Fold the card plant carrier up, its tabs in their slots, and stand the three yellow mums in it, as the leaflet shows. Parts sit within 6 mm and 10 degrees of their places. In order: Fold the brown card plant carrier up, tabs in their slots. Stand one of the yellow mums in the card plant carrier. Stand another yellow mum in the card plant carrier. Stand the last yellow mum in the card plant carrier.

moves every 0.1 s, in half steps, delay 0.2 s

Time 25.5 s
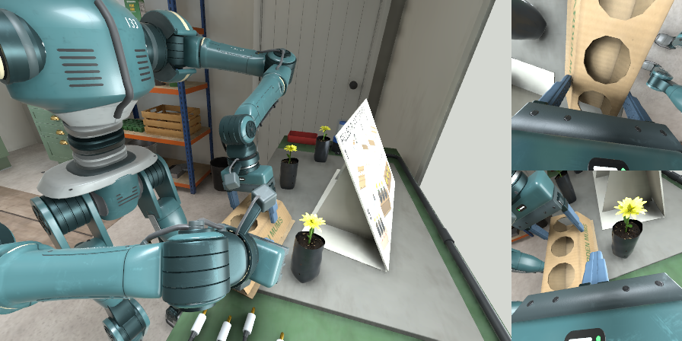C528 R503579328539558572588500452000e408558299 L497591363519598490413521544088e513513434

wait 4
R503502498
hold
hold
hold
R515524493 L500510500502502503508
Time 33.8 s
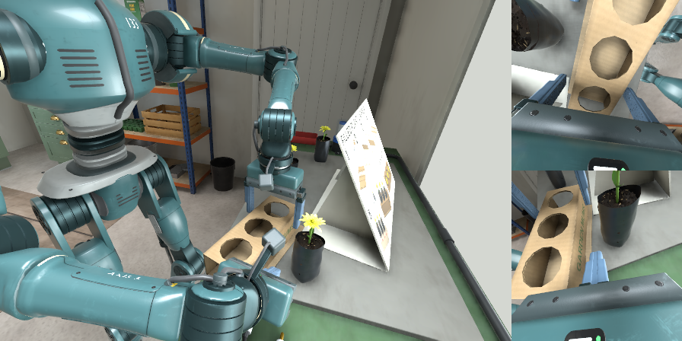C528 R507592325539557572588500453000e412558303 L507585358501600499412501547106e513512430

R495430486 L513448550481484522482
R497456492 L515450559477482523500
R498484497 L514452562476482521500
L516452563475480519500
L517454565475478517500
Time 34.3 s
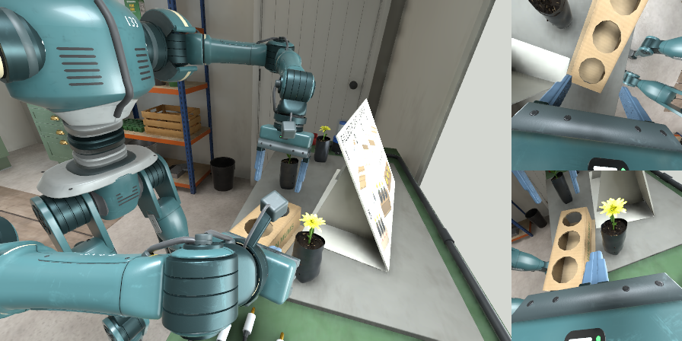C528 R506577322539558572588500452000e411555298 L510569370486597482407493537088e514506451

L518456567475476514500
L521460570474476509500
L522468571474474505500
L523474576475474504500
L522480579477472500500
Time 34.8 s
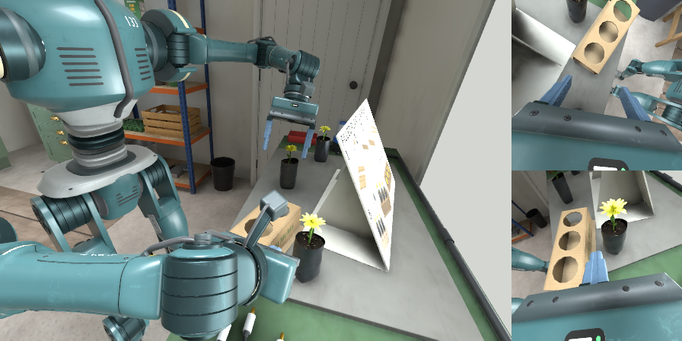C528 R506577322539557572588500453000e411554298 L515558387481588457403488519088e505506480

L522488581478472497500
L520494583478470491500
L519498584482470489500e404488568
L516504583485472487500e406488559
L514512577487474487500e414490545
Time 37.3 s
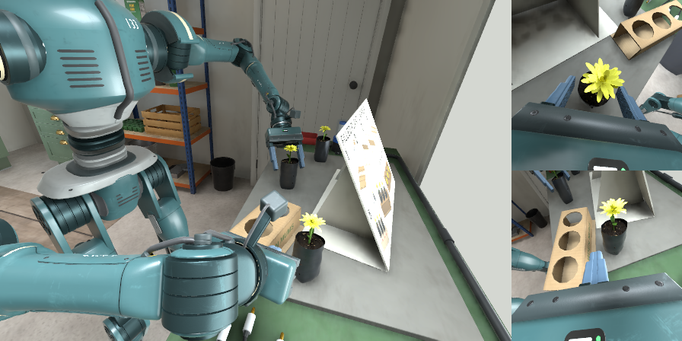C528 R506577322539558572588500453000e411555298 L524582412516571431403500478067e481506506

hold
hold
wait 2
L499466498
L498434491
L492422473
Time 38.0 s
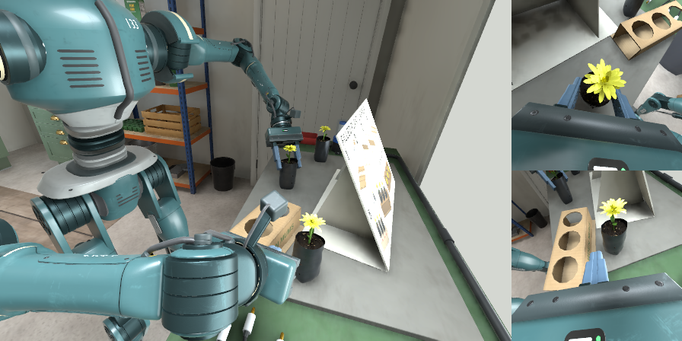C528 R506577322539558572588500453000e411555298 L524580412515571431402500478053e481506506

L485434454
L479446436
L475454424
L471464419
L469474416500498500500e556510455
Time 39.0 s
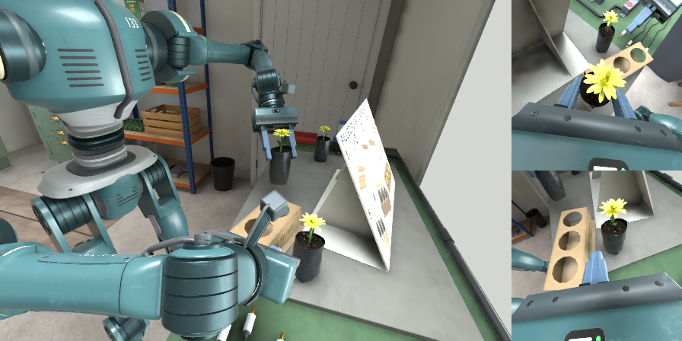C528 R506577322539558572588500453000e411555298 L512560379516571432403500478053e496508493

L467504407e550522404
L466506405e544522399
L467508410e534522399
L471520429e520526417
L481528452
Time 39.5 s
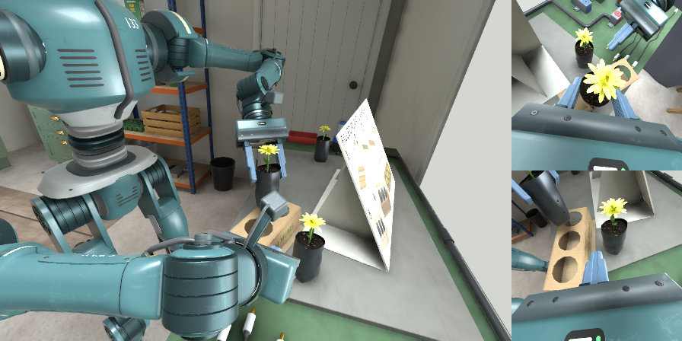C528 R506577322539558572588500453000e411555298 L502561355517571431403500477053e509514468

L490522477
hold
hold
hold
hold
hold
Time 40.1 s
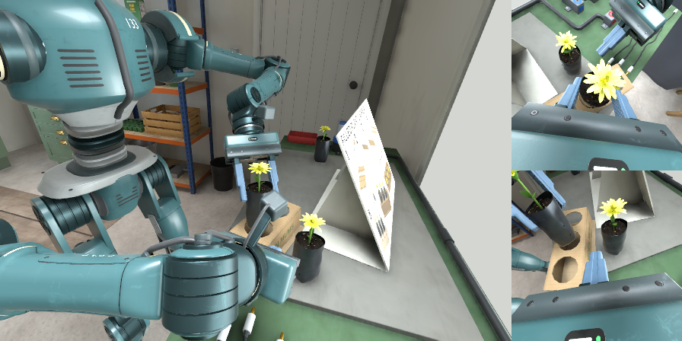C528 R506577322539558572588500453000e411555298 L499565346517571431403500477053e512519455

hold
L501498502
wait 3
L499500498
L502504496
L502508493
L502510493
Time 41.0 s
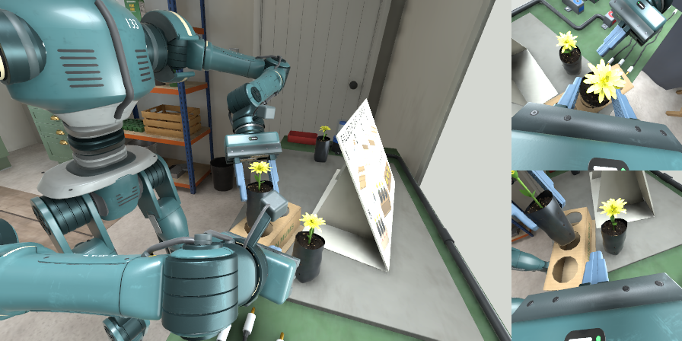C528 R506577322539558572588500453000e411555298 L499565346516571431403500477053e512519455

L499510496
L499510498
L500512500
L500510500
hold
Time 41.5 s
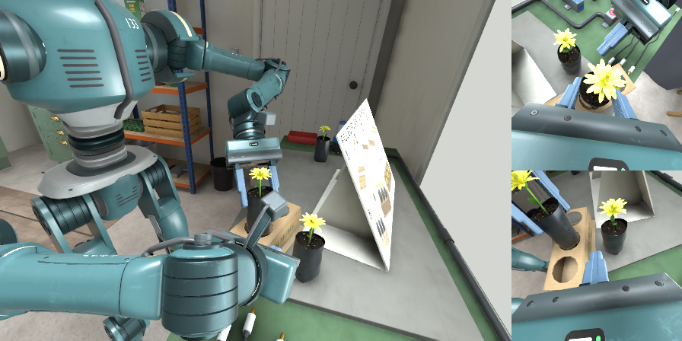C528 R506577322539558572588500453000e411555298 L499568345517571431403500477053e512520454

hold
L500520500
L500542500
L498554501
L500550503e493522498
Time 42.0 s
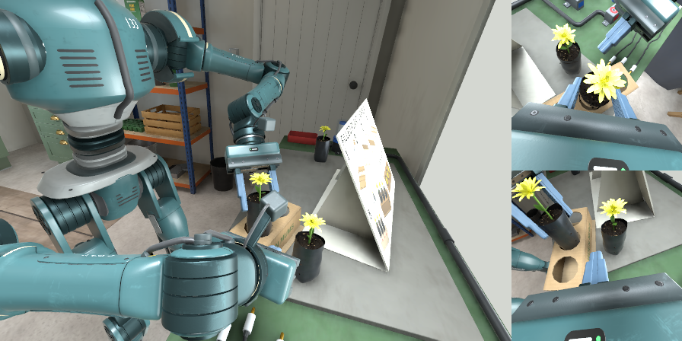C528 R506577322539558572588500453000e411555298 L499572345516571431403500477053e511522454

L500538503
L500522500500500500516
L500510500
hold
hold
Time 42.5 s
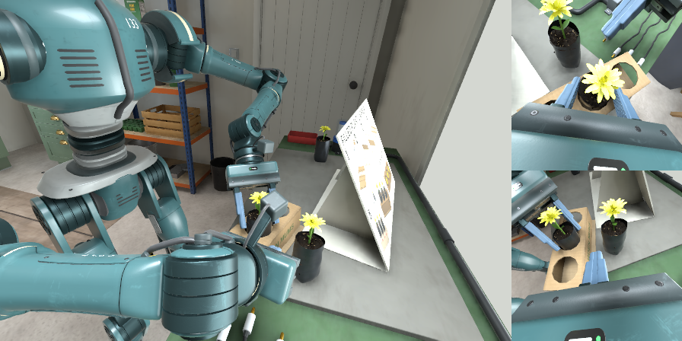C528 R506577322539558572588500453000e411555298 L499582345516571431403500476068e510528454

hold
hold
R503472500500504500521 L494472522
R506442501498506501540 L491446547500500500505
R506424501497508502540 L500442566500494500500
R506428501497508502540 L514454575500488500509e487464572
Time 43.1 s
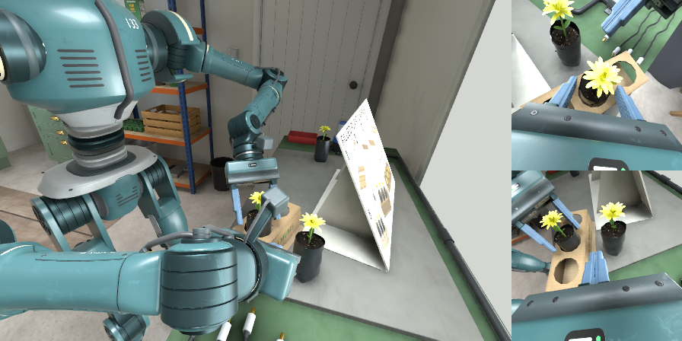C528 R506571322540558571587500451008e412554297 L498576349517571431403500476071e510525459

R507430500498510501540 L534468585500480500500e477466583
R506430501498510501540 L549480594500474500505e466470591
R507432502497510502540 L554486600500470500500e458472593
R508440501498512504540 L555486602500470500503e451470588
R513454500496518505535 L556484600500470500500e446468581
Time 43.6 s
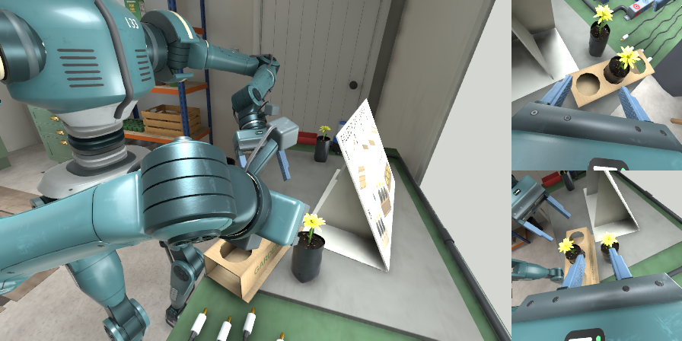C528 R507554322545560566583500444049e413549294 L506569370527571435408500461085e505518476

R514466499494522505500 L556484600500470500500e441468578
R516488501492526506500 L554484600500470500500e439466569
R518508501492530506500 L552486601500470500500
R520536500492532506500 L555486602500470500500
R518556501492532506500 L556486603500470500500
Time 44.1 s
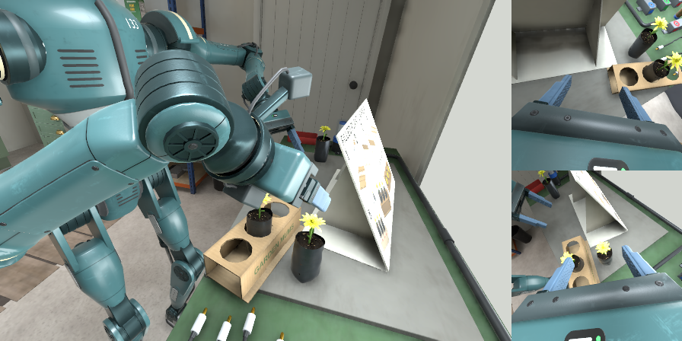C528 R511546322553566554571501429088e416545292 L521564396544571445422500438088e491509498

R516568505494522505500 L555486602500470500500
R515568506497512502500 L552486601502470499500
R508546504 L553484603502468499500
L553484603500470500500
L553486603500470500500e458490517
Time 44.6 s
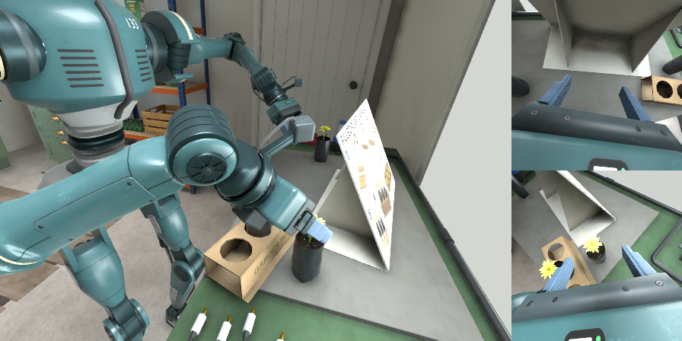C528 R516561323559571539555500416088e414551295 L537560426559571460444500417088e471500511

L552486604500470500500
L550484602500470500500
L552484604502470499500
L551488600502470499500
L549494594501472502500
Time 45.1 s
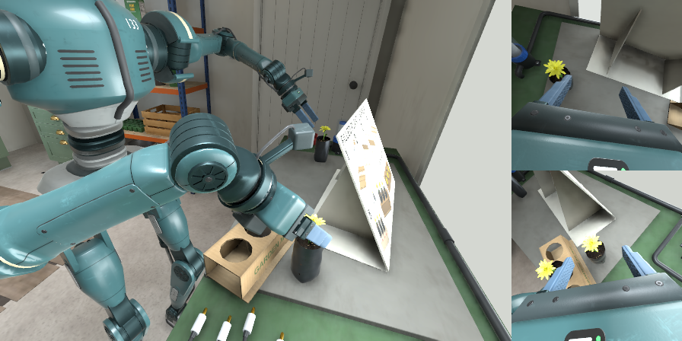C528 R516561323559570539555500416088e414551295 L551556453567570477468500405088e462497515

L538518567501480502500
L527538535500490500500
L513534510502496499500
L504514502
hold
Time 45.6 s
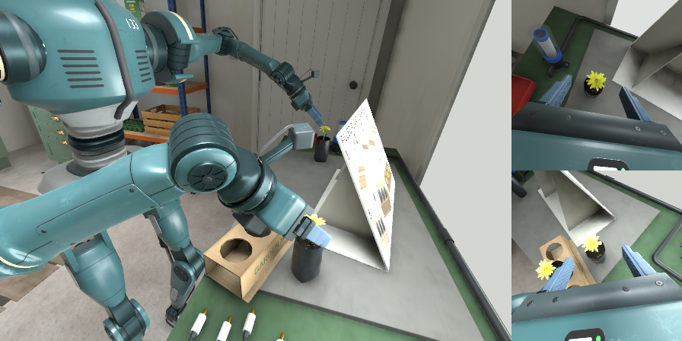C528 R516561323559570539555500416088e414551295 L560560467569571488483500401088e463497515

hold
hold
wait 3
R510526513
R520550523e509518528
R523564527
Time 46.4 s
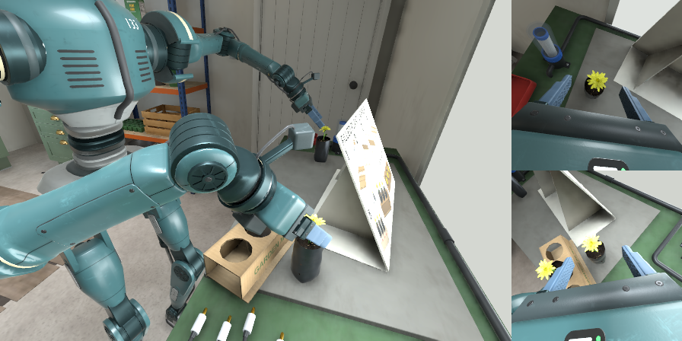C528 R516561323560570539555500416088e414551296 L560561467570571489483500401088e464497515

R524558525500500500494
R520554520
R519544515500500500492
R518538514
R516532511
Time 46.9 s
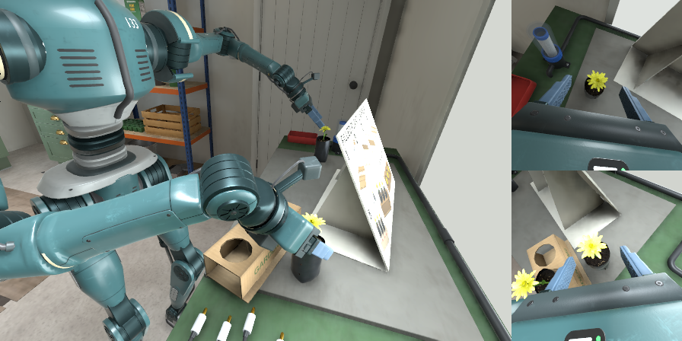C528 R522577329559571539555500416078e417555303 L560561467570571489483500401088e464497515

R510520507
hold
hold
R499498498500500500475
hold
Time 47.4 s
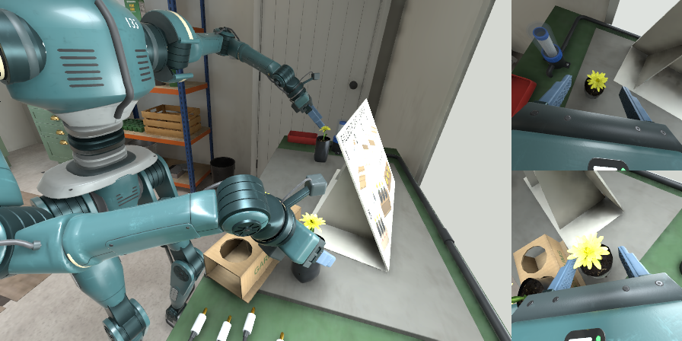C528 R525582331559571539555500416076e418556305 L560561467570571489483500401088e464497515

R500500500
hold
hold
hold
R500500500500500500496
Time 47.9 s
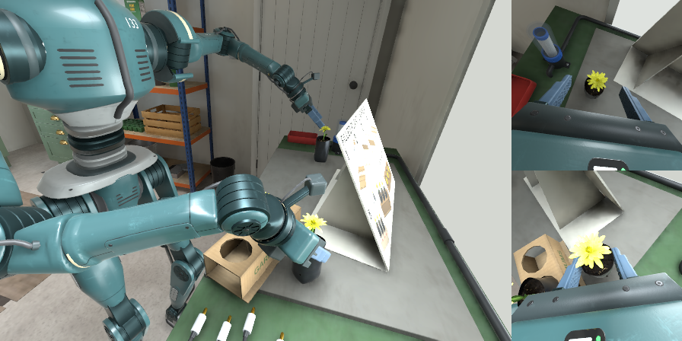C528 R525582331559571539555500416054e418556305 L560561467570571489483500401088e464497515

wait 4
R502468499
R504436495
R515428476
R518448461
R500464460
R471472472e478504481
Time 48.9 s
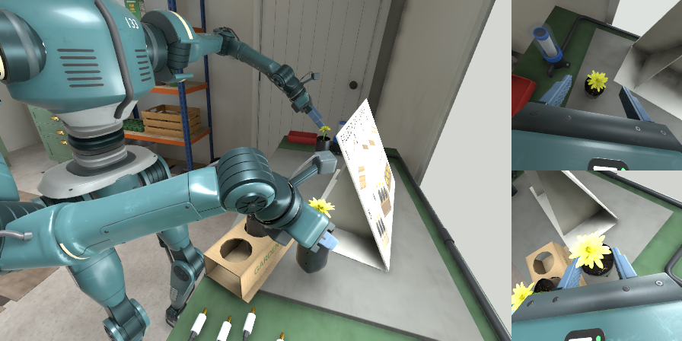C528 R526571328559571539555500416054e420552303 L560561467570571489483500401088e464497515

R438476492
R420478508
R410484521
R406486529
R405488534
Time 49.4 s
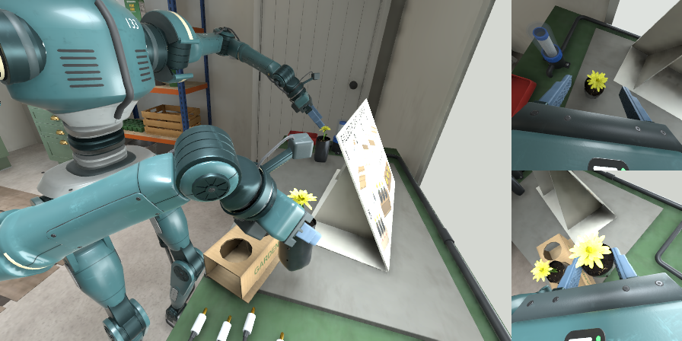C528 R514564324559571538555500416054e413553297 L560561467570571488483500401088e464497515

R408492535501498502500
R427506530e445520497
R451518522
R476516511
R492506503
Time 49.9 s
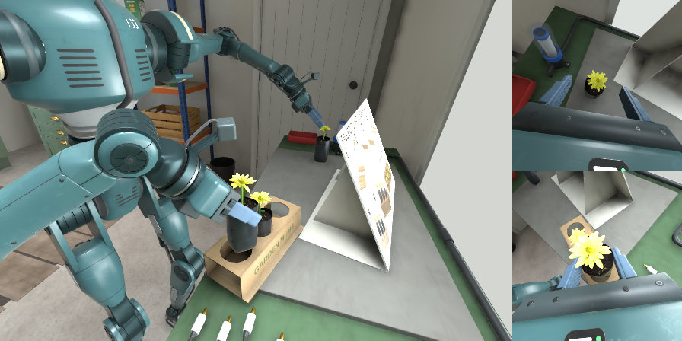C528 R492563332559571539555500417054e396558293 L560561467570571488483500401088e464497515

hold
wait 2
R500502497
R502506496
R502508493
R502508493
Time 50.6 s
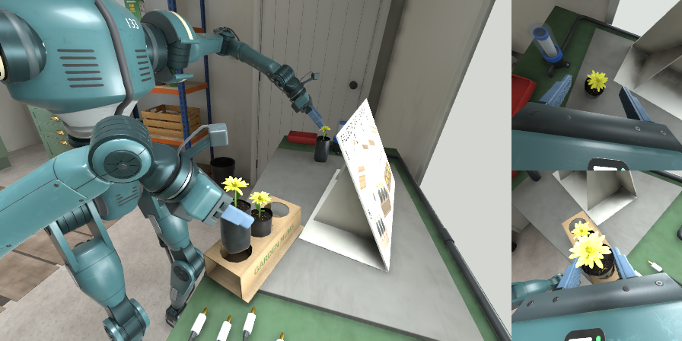C528 R490565333559571539555500417054e393559293 L560561467570571489483500401088e464497515

R502510496
R500512500
R500512500
R499508498
hold
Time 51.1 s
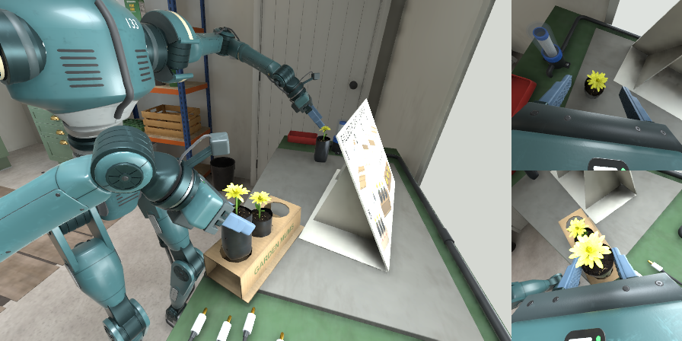C528 R491568332559571539555500417054e392560294 L560561467570571489483500401088e464497515

hold
hold
R500522500
R500542500
R498554501
R498548501
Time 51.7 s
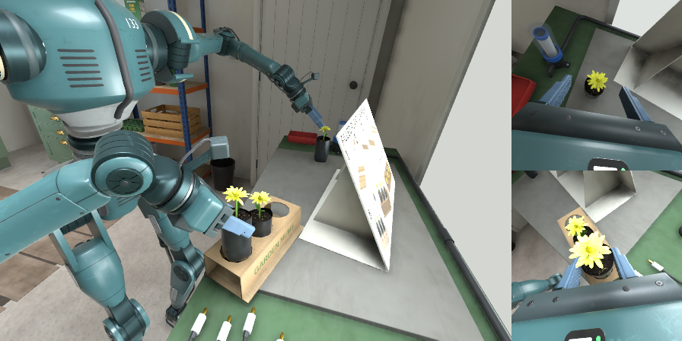C528 R491572332559571539555500417054e390561295 L560561467570571489483500401088e464497515

R500538500
R500522500500500500515
R500510500
hold
hold
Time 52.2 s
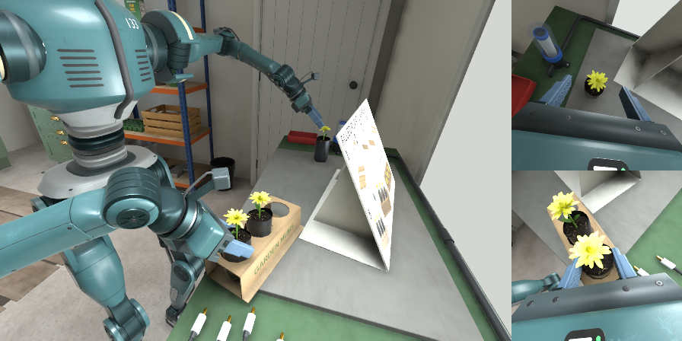C528 R491581332559571539555500417055e388563296 L560561467570571489483500401088e464497515

hold
hold
R480472487 L508536497
R462444473500500500503 L514572495500500500496
R455428467 L518582491
R456422468e476472468 L520570493500500500489
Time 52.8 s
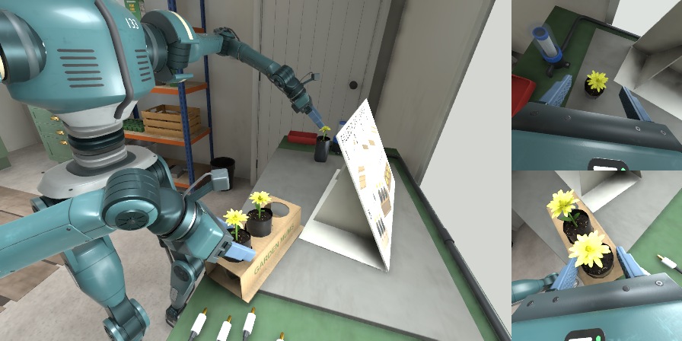C528 R489580331559571539555500417069e386562295 L561563467570571489483501401088e465498514

R457412470 L522556493
R461412475 L522544496
R475442484 L515526496
hold
hold
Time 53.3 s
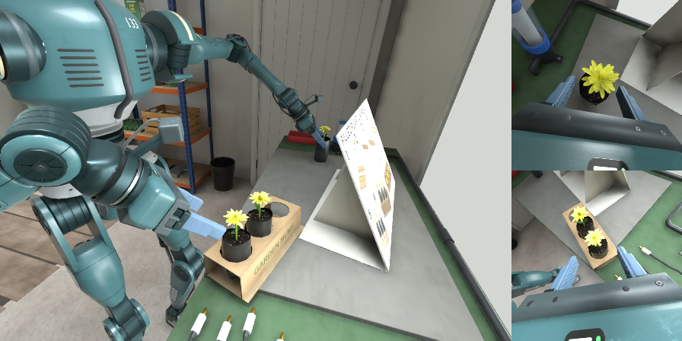C528 R478558323559571539555500417072e380554286 L566581465570571488483500401076e476503509

L498498501500500500475
R500500500
hold
hold
hold
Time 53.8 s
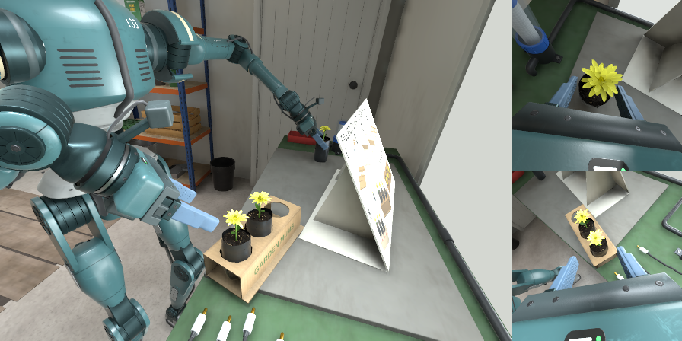C528 R476556322559571539555500417072e380553285 L567582465569571489484500401065e477503509

hold
hold
L500500500500500500497
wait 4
L499466496500502500500
L496434488500504500500
L483434465499512498500
L471458439500522500500
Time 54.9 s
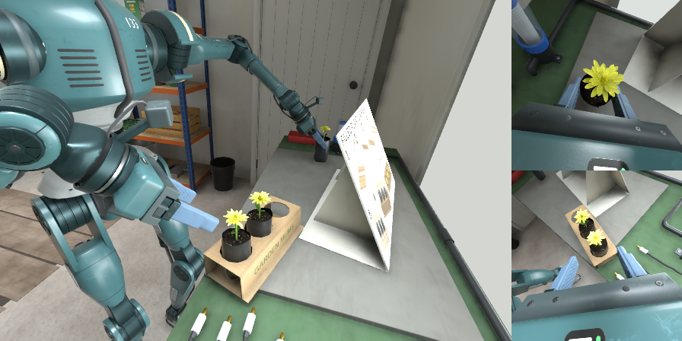C528 R476556322559571539555500417072e380553285 L567580465569571488483500401053e476503509

L463478418500530500500
L457486410500534500500
L452492404500534500500
L452492404498534501500
L452492404498536501500
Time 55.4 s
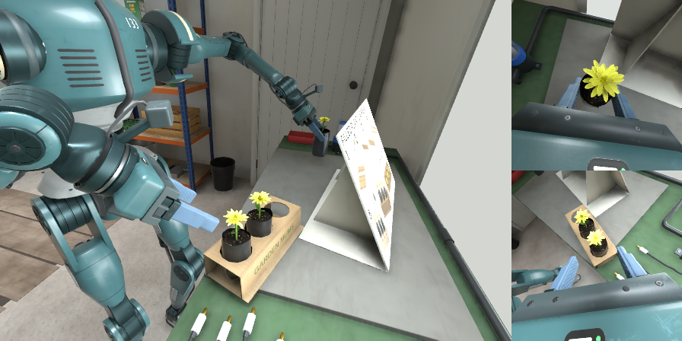C528 R476556322559571539555500417072e380553285 L558569449566571474463500407053e473501511

L452490404500536500500
L450490405500536500500
L450492405500534500500
L450492405498534501500
L450492405498536501500
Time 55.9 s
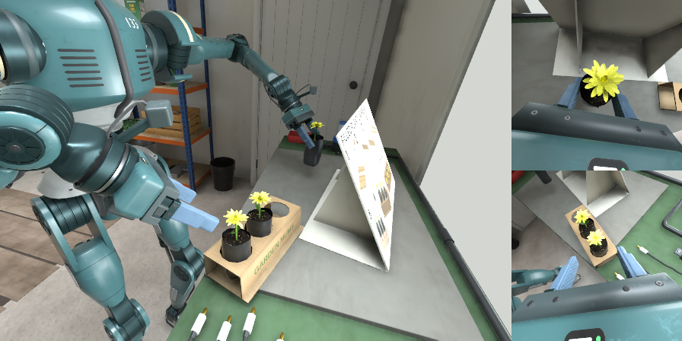C528 R476556322559571539555500417072e380553285 L545567424554571455436500423053e478503508

L450490408499536498500
L448490406499536498500e545516466
L447492404500534500500e550512457
L449490403500536500500
L446492403498536501500
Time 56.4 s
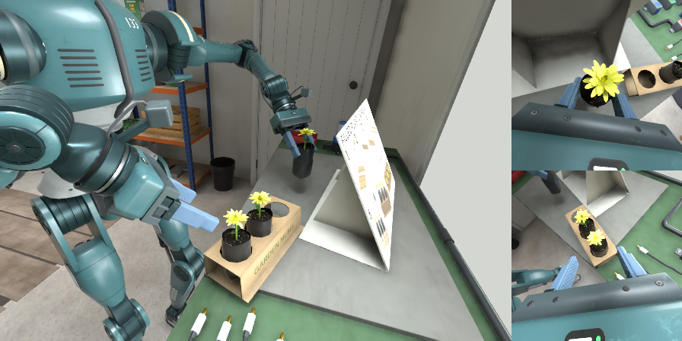C528 R476556322559571539555500417072e380553285 L530565396536571439413500450053e490508498

L446490403498538501500
L445490401500538500500
L444492404500536500500
L455504424500530500500
L468516449500520500500
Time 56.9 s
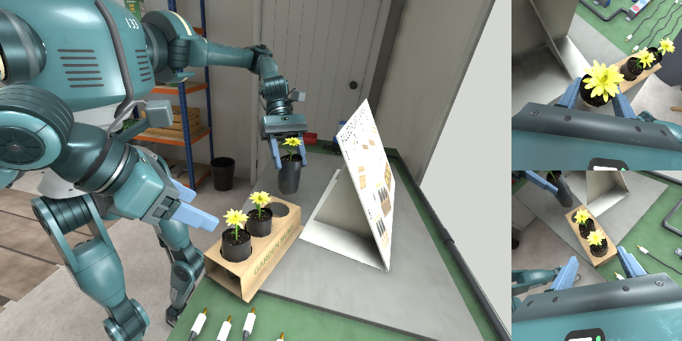C528 R476556322559571539555500417072e380553285 L517563373515571431402500478053e501512485

L485516474500510500500e514502472
hold
hold
L500500503
hold
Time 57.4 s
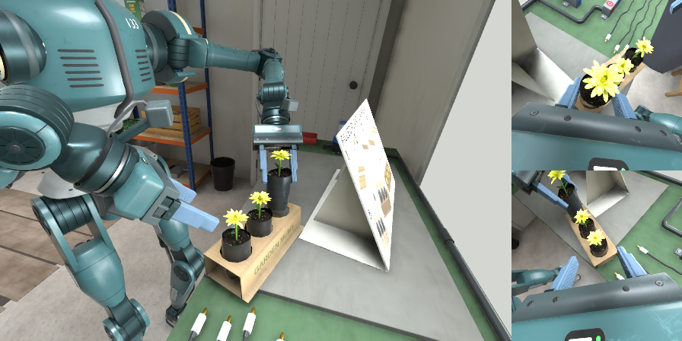C528 R476556322559571539555500417072e380553285 L510565361504571430400500494053e507514474

hold
hold
L500502500
L502506499
L504510499
L503510500
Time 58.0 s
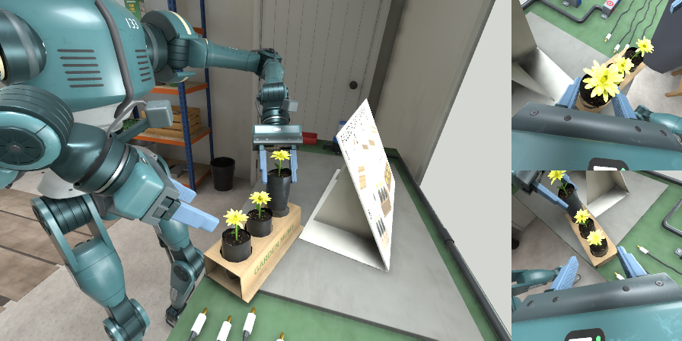C528 R476556322559571539555500417072e380553285 L510565361504571430400500494053e507514474

L501512502
L500512500
L500510500
L500506500
hold
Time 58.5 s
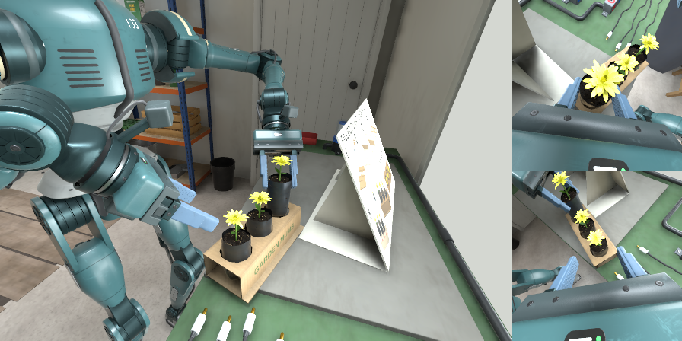C528 R476556322559571539555500417072e380553285 L510568361504571430400500494053e507515474

hold
hold
L500520500
L500542500
L498554501
L498548501
